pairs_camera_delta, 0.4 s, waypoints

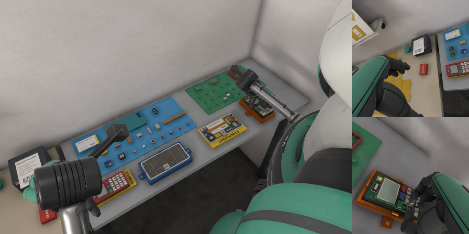R 339 -41 1044, 3 66 75, 92 -32 24, 5, tips 17 32 106, 18 62 107, 6 44 73, -10 40 65, -21 39 58. L -201 155 500, 3 66 75, 83 40 -39, 96, tips 15 12 123, 21 -106 124, 4 -106 125, -12 -107 122, -28 -104 102. Base. Camera 812, -3 -66 -75

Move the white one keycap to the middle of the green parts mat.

R: position x=-90 y=-62 z=+77 rotation rx=+0.0 ry=-0.7 rz=-0.6 grip=+3 thumb thumb_x=+0 thumb_y=-1 thumb_z=+0 index index_x=+0 index_y=+1 index_z=+0 middle middle_x=+0 middle_y=+0 middle_z=+1 ring ring_x=+0 ring_y=+0 ring_z=+1 little little_x=+0 little_y=+0 little_z=+1 | L: position x=-1 y=+0 z=+1 | base forward=+0 left=+0 turn_left=+0.0
